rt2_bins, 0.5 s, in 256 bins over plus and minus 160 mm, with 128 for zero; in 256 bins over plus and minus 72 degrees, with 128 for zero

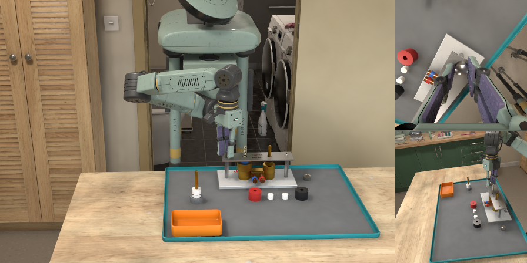R 624 36 115, 0 0 -100, -85 -52 0, 23. Base. Camera 2307 -104 879, -92 2 -38, 3 100 0

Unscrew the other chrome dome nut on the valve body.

0 127 128 128 128 128 234 255 128 128 128
